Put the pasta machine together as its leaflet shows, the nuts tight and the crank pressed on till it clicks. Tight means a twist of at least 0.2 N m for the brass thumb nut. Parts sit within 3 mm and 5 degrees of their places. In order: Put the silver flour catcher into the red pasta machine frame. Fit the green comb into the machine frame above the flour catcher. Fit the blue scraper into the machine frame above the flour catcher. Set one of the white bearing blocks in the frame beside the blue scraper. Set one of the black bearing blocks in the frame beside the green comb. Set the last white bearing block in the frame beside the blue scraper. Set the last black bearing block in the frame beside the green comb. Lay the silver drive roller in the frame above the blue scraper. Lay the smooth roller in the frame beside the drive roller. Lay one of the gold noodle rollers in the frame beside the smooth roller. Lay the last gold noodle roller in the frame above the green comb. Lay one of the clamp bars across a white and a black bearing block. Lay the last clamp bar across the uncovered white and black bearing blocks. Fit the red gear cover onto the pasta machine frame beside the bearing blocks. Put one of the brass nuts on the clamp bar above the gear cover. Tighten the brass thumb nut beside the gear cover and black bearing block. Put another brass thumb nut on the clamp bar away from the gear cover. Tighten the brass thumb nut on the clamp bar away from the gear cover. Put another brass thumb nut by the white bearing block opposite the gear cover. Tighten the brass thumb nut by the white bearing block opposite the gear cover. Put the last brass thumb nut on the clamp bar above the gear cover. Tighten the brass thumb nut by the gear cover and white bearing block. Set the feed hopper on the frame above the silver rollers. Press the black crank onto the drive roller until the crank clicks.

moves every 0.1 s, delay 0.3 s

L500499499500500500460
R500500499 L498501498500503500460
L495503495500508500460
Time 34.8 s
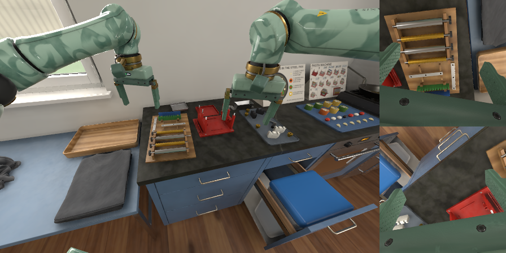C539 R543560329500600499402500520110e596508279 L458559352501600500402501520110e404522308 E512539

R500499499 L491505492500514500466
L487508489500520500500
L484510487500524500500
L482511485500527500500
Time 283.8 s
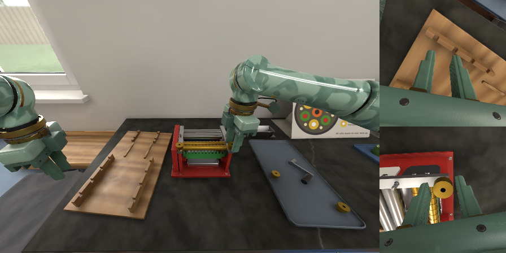C534 R537575329499600499538500408035e600532296 L415576305500600500473500596021e368532252 E499534

R500500500501444500500
R500500500501444500500e499508501
R500500499500444500500e500500500
R500499499500443500500e500498500
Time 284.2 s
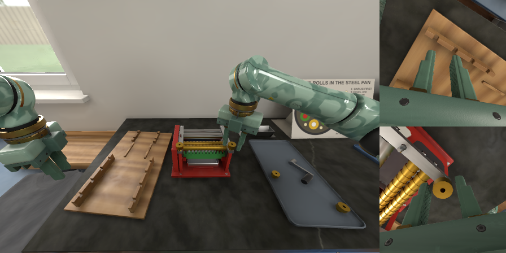C535 R537575329500600499594500466035e598541298 L415576305500600500473500596021e368532252 E499534

R500499499500444500500e500499500
R500499500501444500500e500501500
R500500500501444500500e500502500
R500500499500449500500e500501500
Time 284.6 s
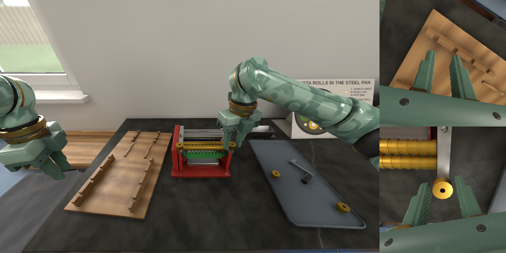C534 R537575328500600499584501554035e598541298 L415576305500600500473500596021e368532252 E499534

R500500499500462500479
R500499499500492500500
R500500500500523500500
R501499500500544500500
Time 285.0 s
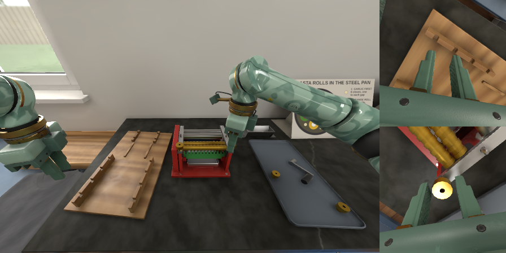C534 R537575329500600499528501596033e598542298 L415576305500600500473500596021e368532252 E499534

R501499500500553500500
R501499500500557500500
R500499500500558500500
R500499500499557500500
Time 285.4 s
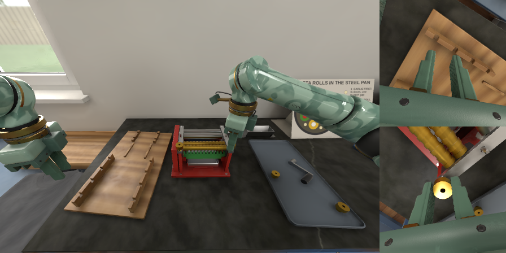C534 R537575329500600500564500577024e600536297 L415576305500600500473500596021e368532252 E499534

R500499500499557500500
R500499500500557500500
R500499500500557500500
R500499500500556500500
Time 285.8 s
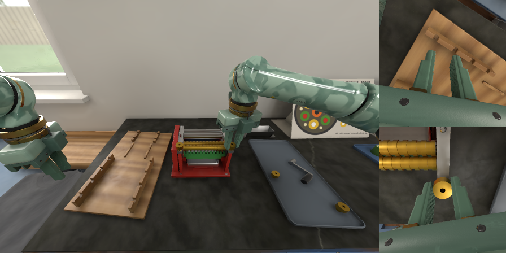C534 R537575329500600499600500504024e600528295 L415576305500600500473500596021e368532252 E499534

R500499500500556500500
R500499500500557500500
R500499500500557501500
R500499500500557501500
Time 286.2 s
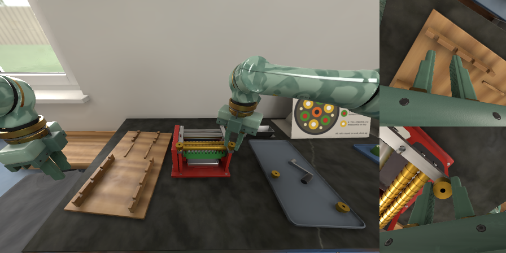C534 R537575329500600499563499422024e599520293 L415576305500600500473500596021e368532252 E499534

R500499500500556500500
R500499501500556500500
R499499501500557500500e490478493
R500499501500557501500
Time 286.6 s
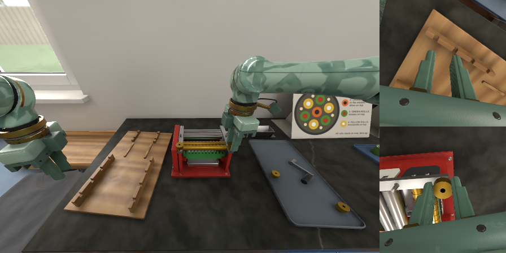C534 R537575328500600499495499400024e598512290 L415576305500600500473500596021e368532252 E499534

R500499501500557501500e493485494
R500499501500557500500e497495498
R500499501500557501500e499499500
R500499501500557501500e500500500
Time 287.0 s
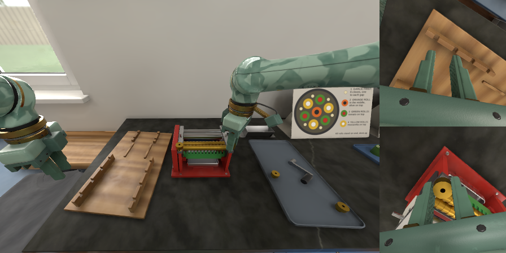C534 R537575328500600499417500444024e594504288 L415576305500600500473500596021e368532252 E499534

R500499501500557501500e501502501
R500499501500557501500e501501500
R500499501500555501500e500500500
R500499501500549501500e501501500
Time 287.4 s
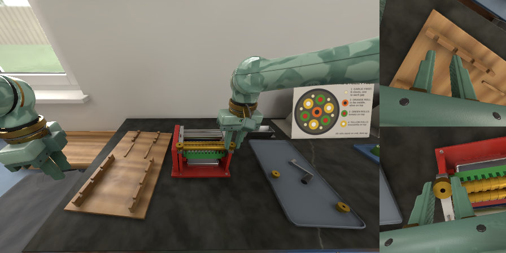C534 R537575328500600499401500513024e594504288 L415576305500600500473500596021e368532252 E499534

R500499501500541501500
R500499501500524500500e499498499
R500499501501509500500
hold
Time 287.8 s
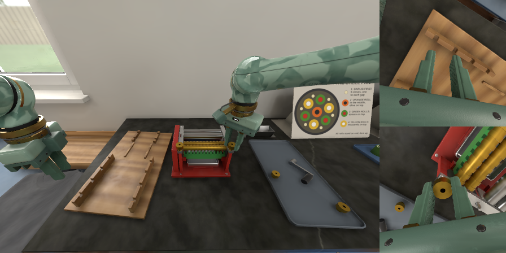C534 R537575328500600499437501578024e594503287 L415576305500600500473500596021e368532252 E499534

hold
R500500500500500500500
hold
hold
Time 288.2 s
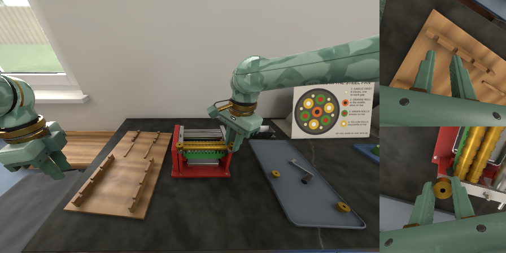C534 R537575328500600499450501587024e594503287 L415576305500600500473500596021e368532252 E499534

hold
R500500500500500500500
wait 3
R500500500500497500514
R500499500501482500511
R500499501501467500500
R500500500500455500500
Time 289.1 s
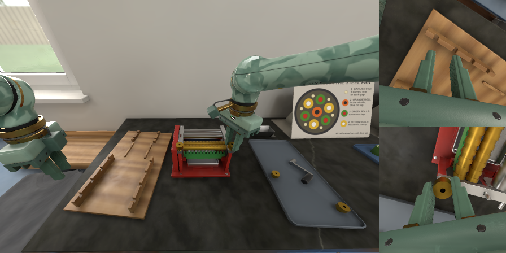C534 R537575328500600499449501586025e594503287 L415576305500600500473500596021e368532252 E499534

R501500500500448500500
R500500500500445500500
R500500499500443499500
R500500499500443499500
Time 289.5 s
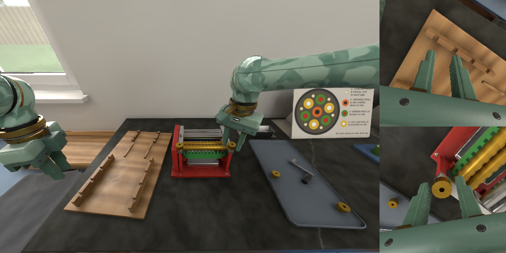C534 R537575328500600499409500542035e597509289 L415576305500600500473500596021e368532252 E499534

R500500499500444500500
R501500500500445500500
R500500500501444500500
R500500499501443500500
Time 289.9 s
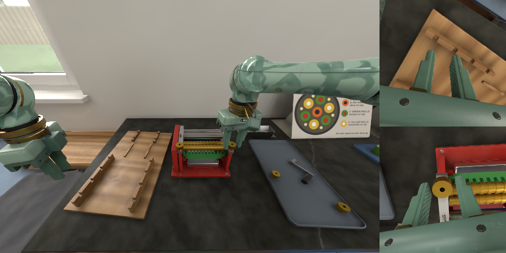C534 R537575328500600499407500462035e599518292 L415576305500600500473500596021e368532252 E499534

R500500499500444499500
R500499499500444499500
R500499499500444500500
R500500499500444500500
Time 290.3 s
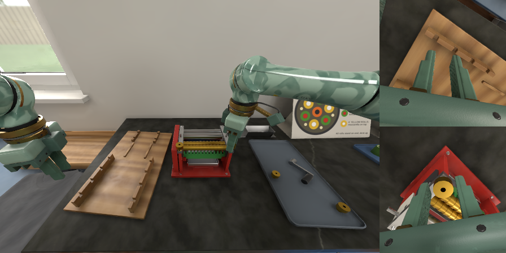C534 R537575328500600500464500407035e600526294 L415576305500600500473500596021e368532252 E499534

R500501500500444500500
R500500500501444500500e497522505
R500500499501444500500
R500500499500444499500
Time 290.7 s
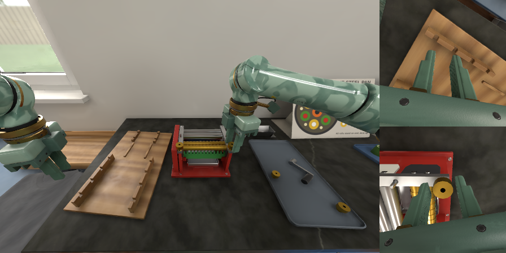C534 R537575329500600499544499410035e600533296 L415576305500600500473500596021e368532252 E499534

R500500499500443499500
R500500500501444500500e499506501
R500500500501444500500e500499500
R500499499500444500500e500497500
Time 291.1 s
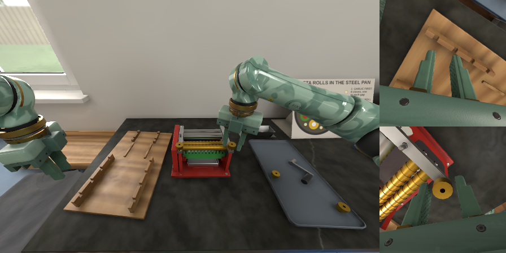C534 R537575328500600499598500481035e598541298 L415576305500600500473500596021e368532252 E499534

R500499499500445500500e500500500
R500499499500451500500e500500500
R500499500500462500479e501499499
R500500500500492500500
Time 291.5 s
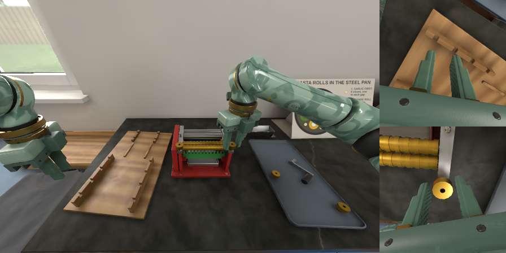C535 R537575328500600499582500557035e598541298 L415576305500600500473500596021e368532252 E499534

R500500500500523500500
R500500500500544500500
R500500500500553500500
R500500500500556500500
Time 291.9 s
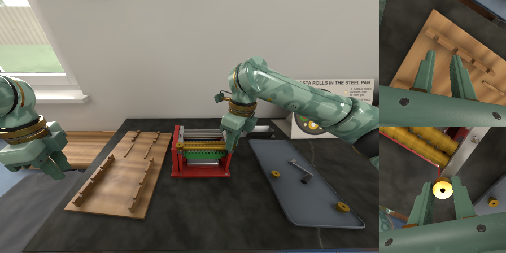C534 R536575329500600499578501563025e599539298 L415576305500600500473500596021e368532252 E499534

R500500499500556500500
R500499499500556500500
R500499499500555500500
R500499500500556500500
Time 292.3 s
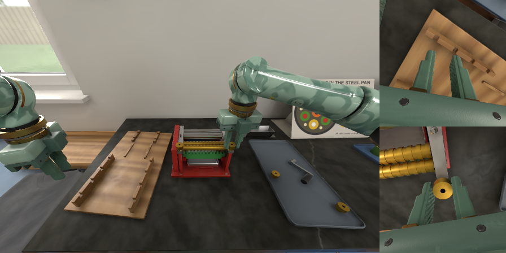C534 R537575329500600499599500489024e600531296 L415576305500600500473500596021e368532252 E499534

R500499500500556500500
R500499500500556501500
R499499500500556501500
R499499500500556501500
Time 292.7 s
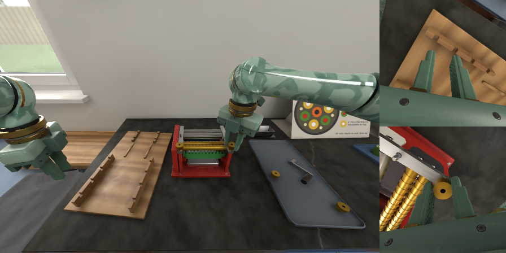C534 R537575329500600500560499420024e600523294 L415576305500600500473500596021e368532252 E499534

R499499500500557500500
R499499500500557500500
R499499501500555501500
R499499501500556501500
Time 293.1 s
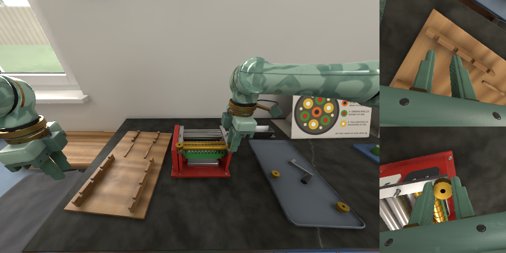C534 R537575328500600499482500402024e598515292 L415576305500600500473500596021e368532252 E499534

R499499501500556501500
R499499501500556501500
R500499501500556501500e494488495
R500499501500556501500e498497499
